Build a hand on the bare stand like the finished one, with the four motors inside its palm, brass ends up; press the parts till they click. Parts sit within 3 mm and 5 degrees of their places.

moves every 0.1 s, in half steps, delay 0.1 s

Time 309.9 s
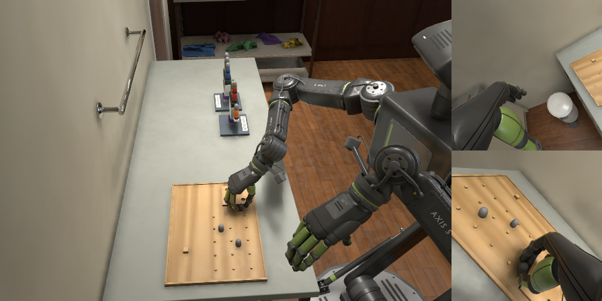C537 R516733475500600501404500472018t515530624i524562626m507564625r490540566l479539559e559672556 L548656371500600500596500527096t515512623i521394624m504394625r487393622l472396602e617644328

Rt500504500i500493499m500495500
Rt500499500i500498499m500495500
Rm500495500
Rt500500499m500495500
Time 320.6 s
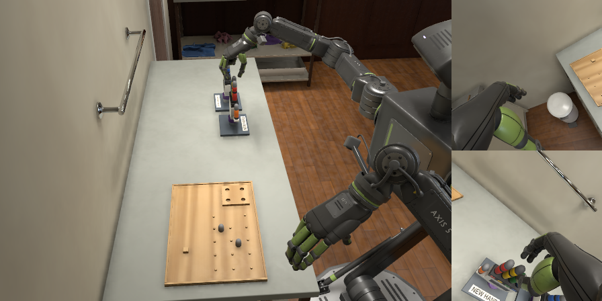C537 R512677594500600501400500492029t515525624i524569626m506569625r490540566l478539560e605653584 L548656372500600500596500527096t515512623i521394624m504394625r487393622l472396602e617644328

R502488404500494500500
R503498392500494500500
R502506388500494500500
R500510388500494500500
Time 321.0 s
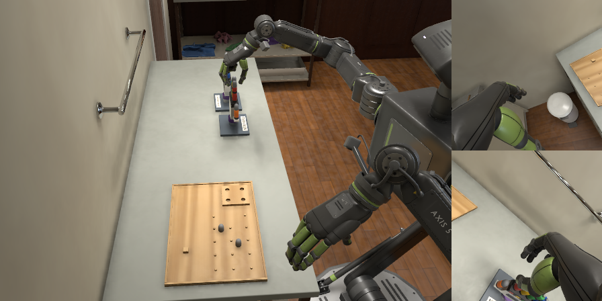C537 R512675573500600501401500488030t515524624i524570626m507570626r490540566l478540560e606653584 L548656371500600500596500527096t515512623i521394624m504394625r487393622l472396602e617644328

R500512388500494498500
R500514386498494499500
R500516388498492500500
R500518388500492500500
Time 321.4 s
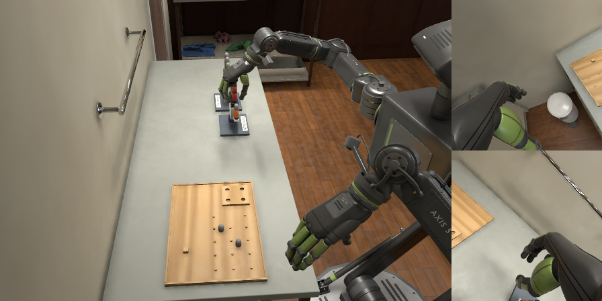C537 R512679549500600501401500483031t515524624i524570626m507570626r490540566l478540560e603653584 L548656371501600500596500527096t515512623i521394624m504394625r487393622l472396602e617644328

R500518388500494500500
R500520388500494500500
R501522390500494498500
R503524390500494498500
